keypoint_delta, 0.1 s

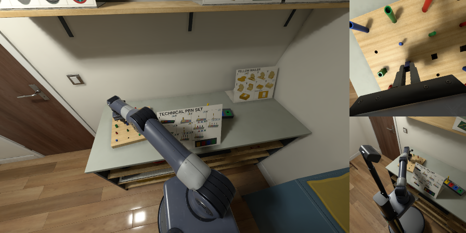R -371 708 551, -3 99 10, 96 -1 29, 14. Base. Head -9 49. Camera 1598, 0 76 65, 100 0 0

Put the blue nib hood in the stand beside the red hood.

R501473500514501504488501497 B500500500
